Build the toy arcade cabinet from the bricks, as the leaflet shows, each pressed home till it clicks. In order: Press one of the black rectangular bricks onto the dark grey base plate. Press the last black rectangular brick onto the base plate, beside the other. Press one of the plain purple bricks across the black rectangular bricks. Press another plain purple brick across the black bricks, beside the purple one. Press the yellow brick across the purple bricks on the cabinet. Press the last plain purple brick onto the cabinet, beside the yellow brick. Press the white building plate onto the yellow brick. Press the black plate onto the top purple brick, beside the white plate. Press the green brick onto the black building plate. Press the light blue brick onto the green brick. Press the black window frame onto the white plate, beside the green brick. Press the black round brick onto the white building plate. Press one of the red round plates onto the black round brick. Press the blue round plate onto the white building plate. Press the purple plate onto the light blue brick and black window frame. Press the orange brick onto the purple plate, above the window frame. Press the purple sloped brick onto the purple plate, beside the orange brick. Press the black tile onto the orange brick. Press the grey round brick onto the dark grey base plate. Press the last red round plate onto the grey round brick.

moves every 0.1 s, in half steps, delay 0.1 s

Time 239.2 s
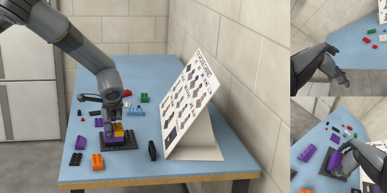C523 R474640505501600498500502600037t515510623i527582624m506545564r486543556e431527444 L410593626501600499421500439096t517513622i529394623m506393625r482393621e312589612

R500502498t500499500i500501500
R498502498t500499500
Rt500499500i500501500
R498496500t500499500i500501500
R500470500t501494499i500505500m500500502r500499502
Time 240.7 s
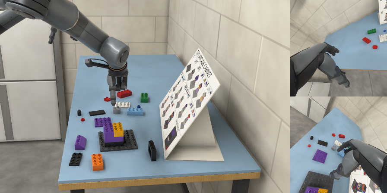C523 R477624539499600497510503599052t516500623i528593625m506544575r487540566e438527453 L411593626500600499421500439096t517513622i529394623m506393625r482393621e312589612

R500514572502544498500e502566516
R502518566502548500500e490592510
R508520564504556498500
R508520566504560498500
R506522566502562498500
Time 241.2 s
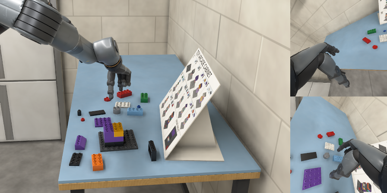C523 R477628558499600499553502585052t516500623i528593625m506544575r487540566e437549461 L411593626500600499421500439096t517513622i529394623m506393625r482393621e312589612

R506524562500564498500
R504524558500562498500
R504526554500562498500
R503528552500562498500e482552589
R501528548500560498500e483540593
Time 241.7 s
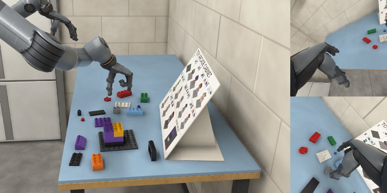C523 R479634575499600500591501541052t516500623i528593625m506544575r487540566e433569482 L411593626500600499421500439096t517513622i529394623m506393625r482393621e312589612

R501528540498556498500
R501528532498550500500
R499524524500542500500
R498522516500534498500
R500518510500524498500
